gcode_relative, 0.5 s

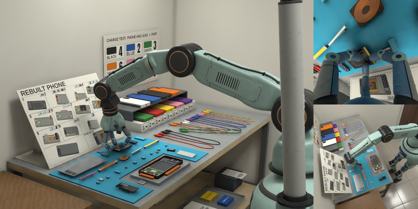R 656 -28 17, -1 -21 -98, 91 41 -10, 20, tips 0 -18 133, 15 9 132, -16 9 133. Base. Camera -320 1192 614, 53 -81 -26, -84 -55 1

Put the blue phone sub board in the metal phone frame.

G91 G1 X21.3 Y33.8 Z25.2 A8.6 B-0.3 C1.1 S27.9
M100 (thumb) 0.0 -4.5 0.7
M100 (index) 4.2 2.0 -0.1
M100 (middle) -3.1 1.6 0.4
